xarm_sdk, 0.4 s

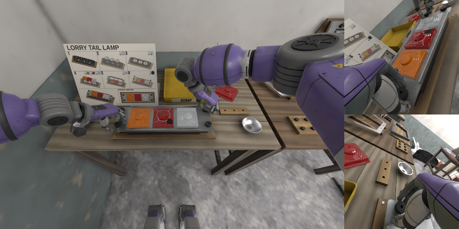R 471 -154 58, 1 0 -100, -33 -94 0, 32, tips 15 23 125, 23 71 125, 6 70 125, -10 41 66. L 385 237 57, -1 0 -100, -80 60 1, 32, tips 15 -23 124, 24 -70 125, 6 -70 125, -10 -40 66. Base. Head 0 54. Camera 112 0 511, 58 0 -81, 0 -100 0
right.set_servo_cartesian([470.7, -154.3, 58.3, -179.9, -0.3, -19.1])
right.set_gripper_position(287)
right.move_thumb(14.5, 23.0, 124.5)
right.move_index(23.4, 70.7, 125.4)
right.move_middle(5.8, 70.0, 125.0)
right.move_ring(-10.1, 40.5, 65.5)
left.set_servo_cartesian([385.2, 237.2, 56.9, 179.6, -0.3, -127.1])
left.set_gripper_position(286)
left.move_thumb(15.1, -23.0, 124.2)
left.move_index(23.8, -70.3, 125.2)
left.move_middle(6.3, -70.4, 125.1)
left.move_ring(-10.0, -40.3, 65.6)
base.move(0.0, 0.0, 0.0)
head.move(-0.1, 54.3)

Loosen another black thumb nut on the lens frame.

right.set_servo_cartesian([470.8, -154.1, 58.8, -180.1, 0.1, -44.1])
right.move_thumb(14.5, 23.1, 124.5)
right.move_index(23.4, 70.8, 125.4)
right.move_middle(5.8, 69.5, 125.0)
right.move_ring(-10.1, 40.5, 65.6)
left.set_servo_cartesian([387.4, 237.3, 57.6, 179.8, -0.2, -151.7])
left.set_gripper_position(287)
left.move_thumb(15.2, -22.8, 124.2)
left.move_index(24.1, -69.6, 125.2)
left.move_middle(6.3, -69.8, 125.3)
left.move_ring(-10.0, -40.6, 65.6)
base.move(0.1, -0.1, 0.0)
head.move(0.0, 54.2)
